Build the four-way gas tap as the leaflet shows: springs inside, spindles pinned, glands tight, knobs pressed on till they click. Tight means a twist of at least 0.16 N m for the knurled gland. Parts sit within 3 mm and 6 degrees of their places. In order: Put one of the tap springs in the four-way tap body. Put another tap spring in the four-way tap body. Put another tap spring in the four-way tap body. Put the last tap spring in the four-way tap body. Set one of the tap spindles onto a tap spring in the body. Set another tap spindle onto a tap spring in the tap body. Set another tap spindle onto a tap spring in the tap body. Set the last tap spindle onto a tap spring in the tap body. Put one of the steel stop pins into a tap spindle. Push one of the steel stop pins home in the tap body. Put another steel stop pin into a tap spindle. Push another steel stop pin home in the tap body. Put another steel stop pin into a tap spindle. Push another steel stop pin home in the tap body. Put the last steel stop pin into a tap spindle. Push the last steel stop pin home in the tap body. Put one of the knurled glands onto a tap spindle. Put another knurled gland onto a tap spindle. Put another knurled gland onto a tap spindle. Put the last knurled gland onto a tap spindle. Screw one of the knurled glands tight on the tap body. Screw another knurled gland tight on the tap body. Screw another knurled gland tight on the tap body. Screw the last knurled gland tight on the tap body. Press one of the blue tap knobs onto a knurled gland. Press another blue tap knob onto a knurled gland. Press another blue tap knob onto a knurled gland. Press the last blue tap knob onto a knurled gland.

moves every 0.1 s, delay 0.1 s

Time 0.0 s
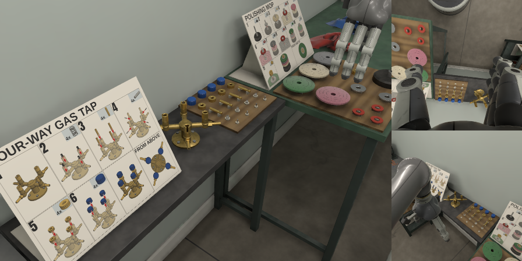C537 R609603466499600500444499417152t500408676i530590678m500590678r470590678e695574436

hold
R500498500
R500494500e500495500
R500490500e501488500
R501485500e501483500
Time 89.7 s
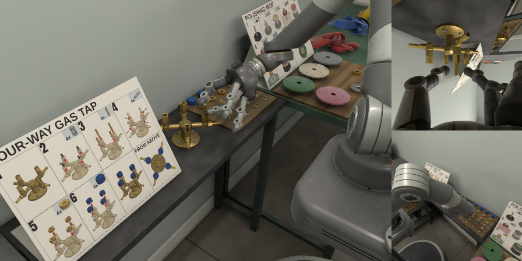C537 R512647477421548461542496409031t500472675i530625657m500526678r470619662e610535458

R499496498504509489500
R500497498503510489500
R499497498503510489500
R499497499503510489500
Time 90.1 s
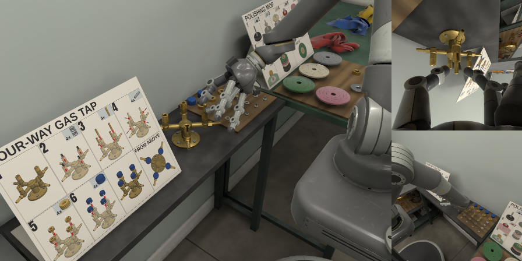C537 R512646476426563475528495404031t500472675i530625657m500526678r470619662e605524446

R499497499502510489500
R499498498501510489500
R498499498501509489500
R498499499501510489500
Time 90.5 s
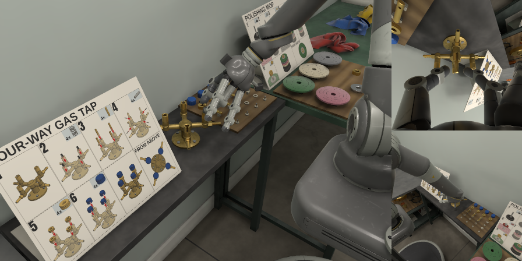C537 R512645476435575488512494401031t500472675i530625657m500526678r470619662e597517434

R499499499500510489500
R499498498500510489500
R498498499499510489500
R498499499499511489500
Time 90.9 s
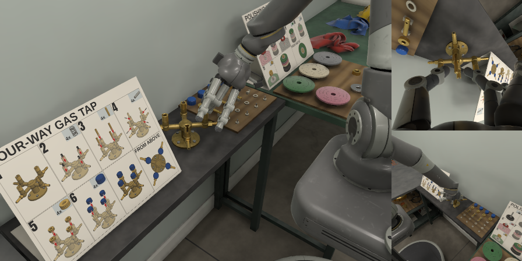C537 R512645476447585497495493400031t500472675i530625657m500526678r470619662e589513425

R498500500499511490500
R499499499498511490500
R499499499497511490500
R498499500497511490500
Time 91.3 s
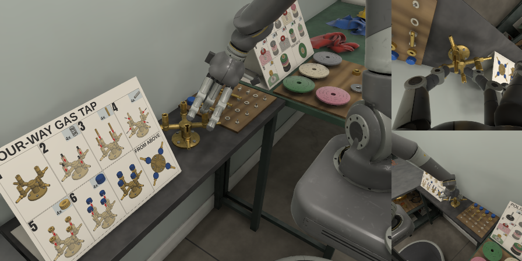C537 R511645476460592502477492403031t500472675i530625657m500526678r470619662e583512420

R498500500497511490500
R498500500497511490500t500501500m500498499
R499499500497512491500t500505499i500497503m500491498r500504497e482502496
R499499501496512491500t500500501i500501500m500499500r500506495
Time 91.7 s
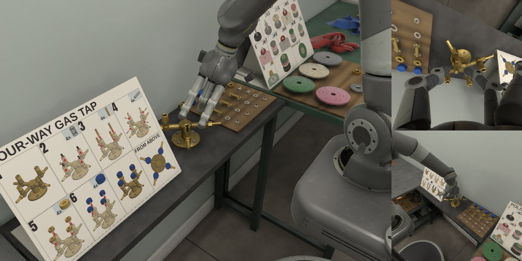C537 R511644476474597503459492409030t500472675i530624657m500526678r470619662e576512418

R498500500496512492500t500505499i500497502m500493498r500504497e481504498
R499501501496512492500t500499501i500501499m500501501r500503497
R498500500496512493500t500505498i500499501m500493498r500499500e482505498
R499500500496512494500t500500501i500504496m500502501r500502498
